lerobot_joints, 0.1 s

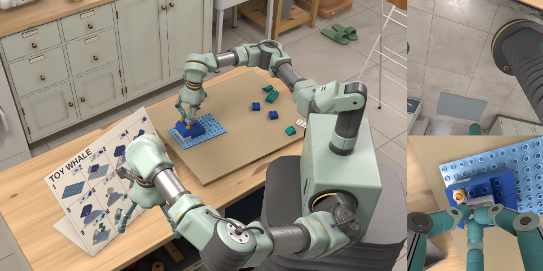R joints 87 67 -83 100 -130 108 6, 492 -417 996, 13 -2 -99, -98 13 -13, 3, tips 0 -14 147, 8 3 143, -5 3 142. L joints 123 36 -102 86 -107 124 -84, 505 222 1200, 0 0 -100, 0 -100 0, 142, tips 0 82 147, 71 -41 147, -71 -41 147. Torso joints 388. Base. Camera 300 1015 2253, 7 -73 -68, -99 -10 1
{"right_j1.pos": 87.2, "right_j2.pos": 66.8, "right_j3.pos": -82.9, "right_j4.pos": 100.1, "right_j5.pos": -129.9, "right_j6.pos": 107.8, "right_j7.pos": 6.4, "right_grip.pos": 2, "right_thumb_x.pos": 0.0, "right_thumb_y.pos": -14.2, "right_thumb_z.pos": 146.9, "right_index_x.pos": 7.9, "right_index_y.pos": 2.6, "right_index_z.pos": 142.8, "right_middle_x.pos": -4.9, "right_middle_y.pos": 3.0, "right_middle_z.pos": 141.7, "left_j1.pos": 123.0, "left_j2.pos": 36.2, "left_j3.pos": -102.0, "left_j4.pos": 85.9, "left_j5.pos": -107.5, "left_j6.pos": 123.9, "left_j7.pos": -84.0, "left_grip.pos": 100, "left_thumb_x.pos": 0.0, "left_thumb_y.pos": 82.0, "left_thumb_z.pos": 146.6, "left_index_x.pos": 71.1, "left_index_y.pos": -41.1, "left_index_z.pos": 146.5, "left_middle_x.pos": -71.1, "left_middle_y.pos": -41.0, "left_middle_z.pos": 146.5, "t1.pos": 388.0, "forward.pos": 0.0, "left.pos": 0.0, "turn_left.pos": 0.0}

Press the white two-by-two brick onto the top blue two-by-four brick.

{"right_j1.pos": 86.3, "right_j2.pos": 66.6, "right_j3.pos": -83.3, "right_j4.pos": 99.6, "right_j5.pos": -129.7, "right_j6.pos": 107.2, "right_j7.pos": 6.4, "right_grip.pos": 15, "right_thumb_x.pos": 0.0, "right_thumb_y.pos": -14.2, "right_thumb_z.pos": 147.0, "right_index_x.pos": 16.9, "right_index_y.pos": 10.6, "right_index_z.pos": 149.8, "right_middle_x.pos": -18.9, "right_middle_y.pos": 11.0, "right_middle_z.pos": 149.7, "left_j1.pos": 122.9, "left_j2.pos": 35.7, "left_j3.pos": -102.2, "left_j4.pos": 85.2, "left_j5.pos": -107.5, "left_j6.pos": 124.0, "left_j7.pos": -84.4, "left_grip.pos": 100, "left_thumb_x.pos": 0.0, "left_thumb_y.pos": 82.0, "left_thumb_z.pos": 146.6, "left_index_x.pos": 71.1, "left_index_y.pos": -41.1, "left_index_z.pos": 146.5, "left_middle_x.pos": -71.1, "left_middle_y.pos": -41.0, "left_middle_z.pos": 146.5, "t1.pos": 387.3, "forward.pos": 0.0, "left.pos": 0.0, "turn_left.pos": 0.0}
